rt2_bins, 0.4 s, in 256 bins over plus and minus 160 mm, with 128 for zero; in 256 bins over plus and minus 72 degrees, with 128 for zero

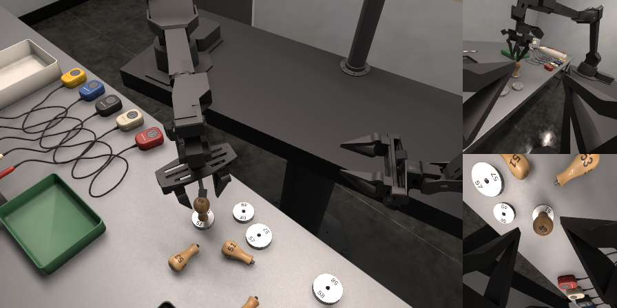R 461 -89 106, 0 5 -100, 86 -51 -3, 55. L 282 128 181, 35 -94 1, -94 -35 0, 66. Camera 796 194 756, -54 -35 -76, -53 85 -1

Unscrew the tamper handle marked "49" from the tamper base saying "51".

0 124 122 128 123 128 123 41 128 128 128 128 128 128 2
